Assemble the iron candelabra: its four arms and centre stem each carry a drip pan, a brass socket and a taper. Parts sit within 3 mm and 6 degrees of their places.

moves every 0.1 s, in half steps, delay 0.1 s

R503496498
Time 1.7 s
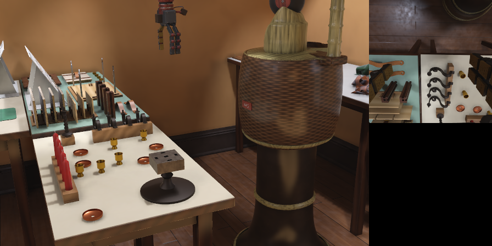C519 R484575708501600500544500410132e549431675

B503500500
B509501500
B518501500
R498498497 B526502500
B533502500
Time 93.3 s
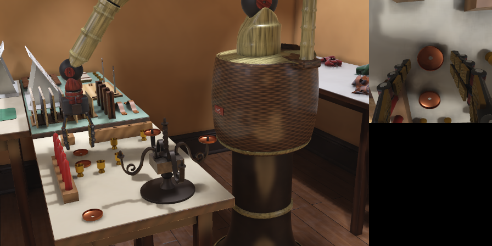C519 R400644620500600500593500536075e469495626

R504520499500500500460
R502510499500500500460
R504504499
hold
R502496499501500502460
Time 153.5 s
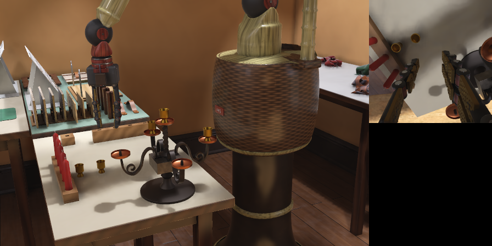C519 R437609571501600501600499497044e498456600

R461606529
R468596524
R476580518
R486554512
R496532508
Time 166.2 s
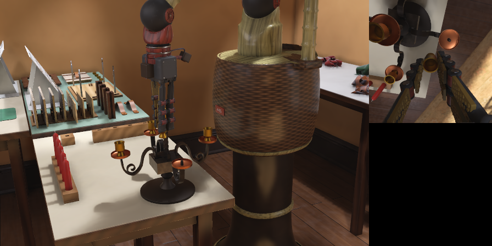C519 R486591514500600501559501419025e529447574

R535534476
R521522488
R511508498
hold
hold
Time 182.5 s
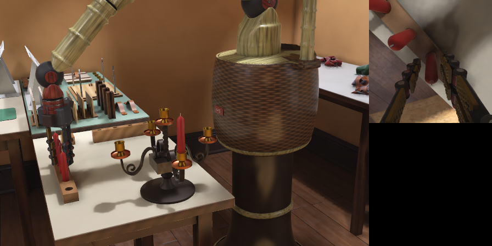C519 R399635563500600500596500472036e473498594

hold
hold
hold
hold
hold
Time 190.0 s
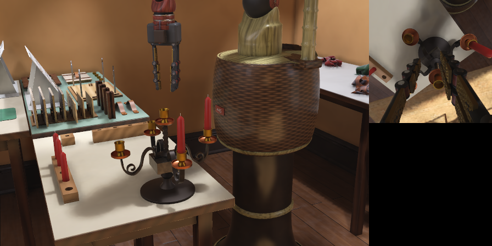C519 R484576562500600499596500472037e539427608

R395530535
R395530535
R395532535
R397532536
R398534535
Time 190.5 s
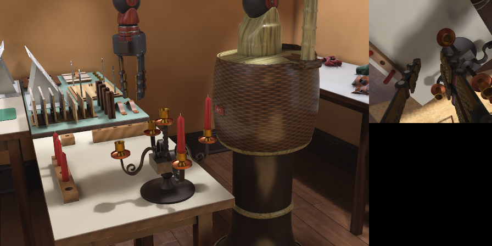C519 R457584571500600500596500472037e520436606

R398536535501500502500
R398538535
R398538535
R400538534
R400540534
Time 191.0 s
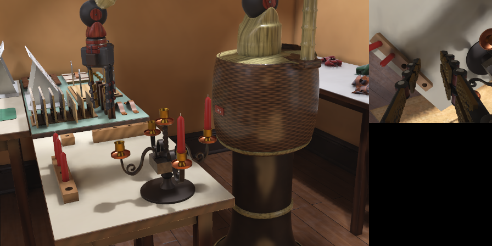C519 R431594579501600500596499471037e501448606

R399542532
R399542532
R402542533
R403544532501500502500
R408544531
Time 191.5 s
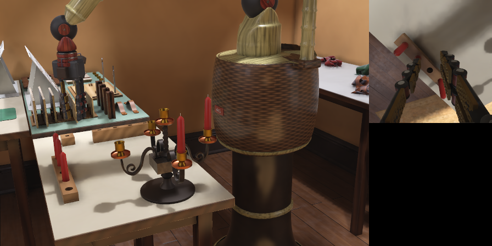C519 R405605587501600500596499471037e484465609

R420540525
R434532520
R456520513
R475512510
R491502504
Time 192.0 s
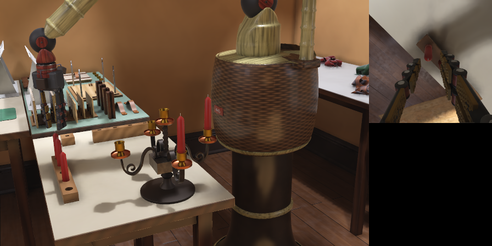C519 R388614593501600501596499471037e472483612

hold
hold
R503498498
hold
hold
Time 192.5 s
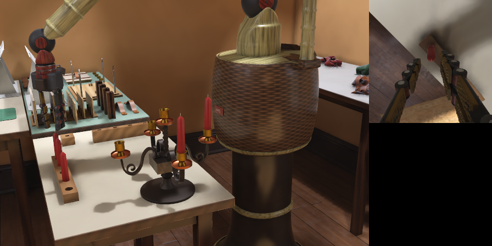C519 R387614593500600501596500471037e471484612

hold
R503496498
hold
hold
hold
R503512501
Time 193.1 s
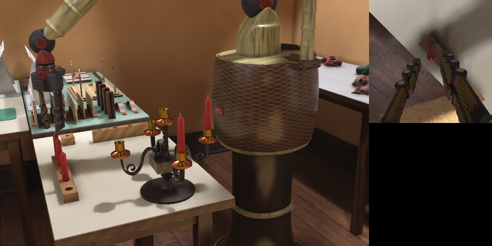C519 R387614593500600501596500471037e471485612

R504530502
R506558501
R503574501
R506576501
R503560501498500501463
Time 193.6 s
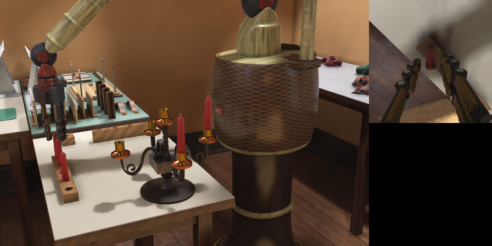C519 R387627593501600501596499471037e469492611

R503538501
R503522501
R503508501501500502500
hold
hold
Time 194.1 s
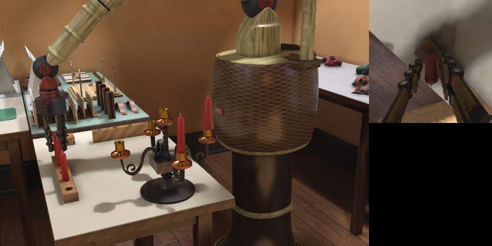C519 R387636593500600500596500471027e467500611

hold
hold
R503484501
R503468501
R503444501
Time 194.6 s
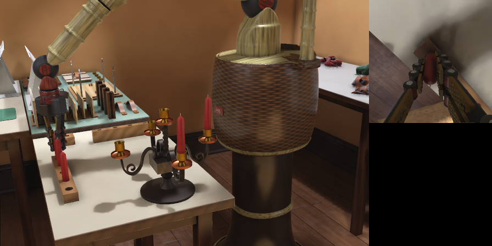C519 R387634593500600501596500471018e467500611

R509426499
R526412492
R546406486
R565412482
R580422479
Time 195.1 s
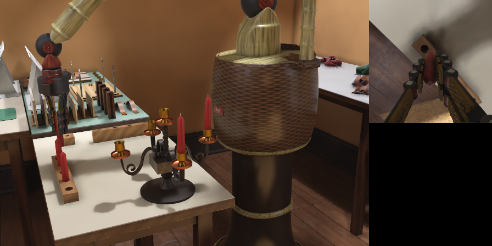C519 R393615591499600500596501471018e473483611

R591434477
R594440475498500497500
R599448474
R600452473
R603458474
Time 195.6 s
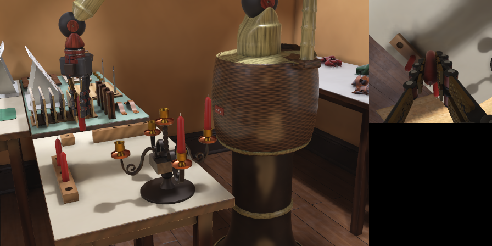C519 R416600585500600499596500471018e488461609

R602460472
R603464474
R604464475
R606468474
R606470474
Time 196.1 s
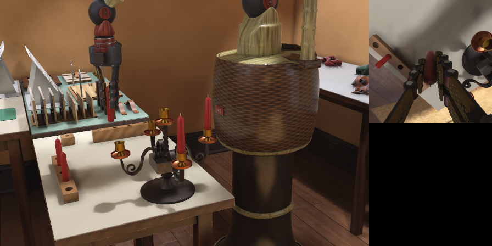C519 R442591578499600499596500471018e505445607

R606474474498500497500
R600476473
R589484478
R573490482
R548494489
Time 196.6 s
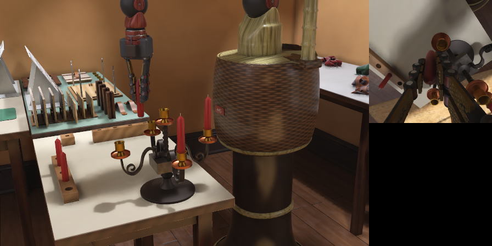C519 R466586571500600499596500471018e521436606

R528498495
R513498498
R506498501
hold
hold
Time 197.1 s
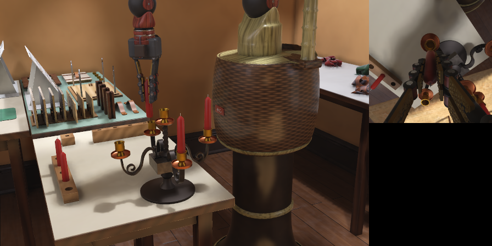C519 R472586569501600499596499471018e525434606

hold
hold
R499496506
hold
R501496504
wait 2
R503506512
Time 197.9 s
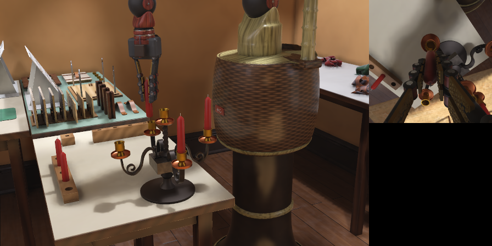C519 R472586570501600499596499471018e525434606

R505514518
R506522520
R504522517
R504522509
R502520503
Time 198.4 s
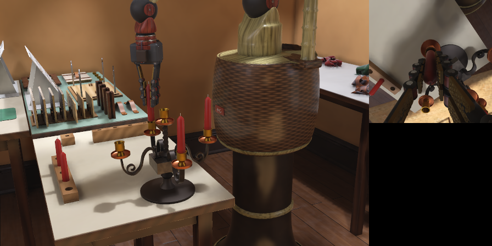C519 R472591573501600498596499471018e523436606

R503518501
R503516501
R502514499
R501512502
R501506502
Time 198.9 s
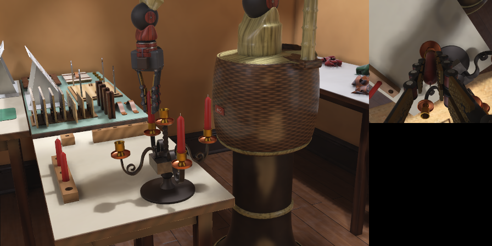C519 R473596572501600499596499471018e520439604

hold
hold
R501498502500500500512
hold
hold
hold
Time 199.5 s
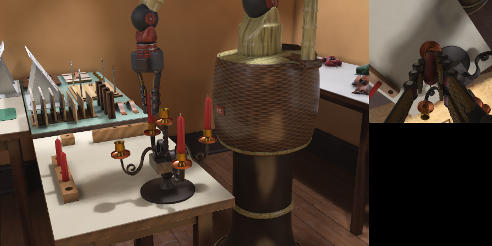C519 R473597572501600499596499471018e520439603

hold
R502498503
hold
hold
hold
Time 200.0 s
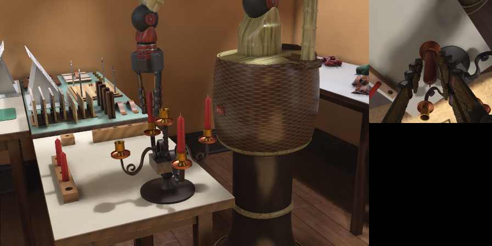C519 R473597572501600499596499471030e520440603

hold
R499482503
R501462502
R501428502
R502404503
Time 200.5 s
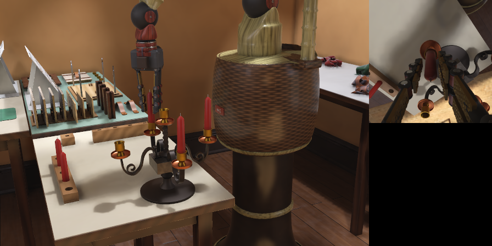C519 R473594572501600499596499471030e522438604

R499394503
R493406504499500498507
R465434505
R436466505
R408502507502500499500
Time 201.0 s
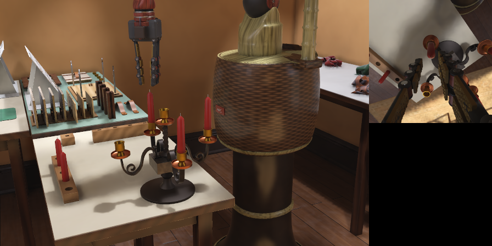C519 R471572573500600498596499471030e532428612

R395528509
R391542511
R394548511501500502500
R397552512
R399556511501500504500
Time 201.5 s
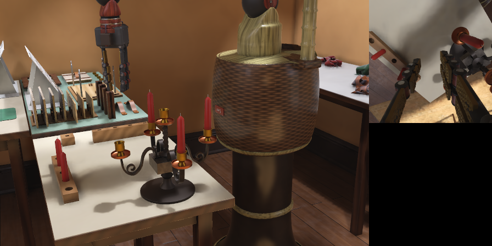C519 R445579574502600499596498472037e513438608

R399558511
R400562510
R400564510
R403564510501500504500
R405566509
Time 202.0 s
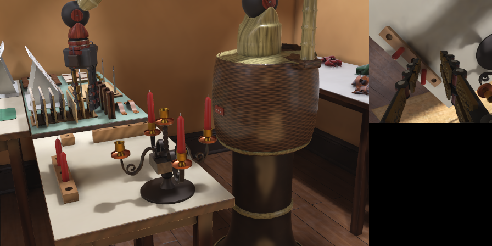C519 R418595576502600500596498472037e492457605

R409564508
R421560508
R434548506
R456534503
R477520501
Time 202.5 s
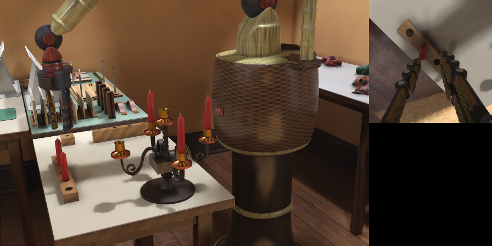C519 R396611578502600500596499471037e477479604

R491508501
hold
R503496501501500502500
R503496501
hold
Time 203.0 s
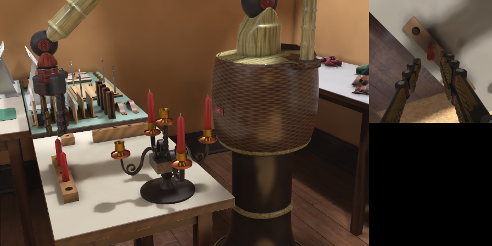C519 R393614578500600500596500471037e475483604

hold
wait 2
R502496499
hold
hold
R503496501
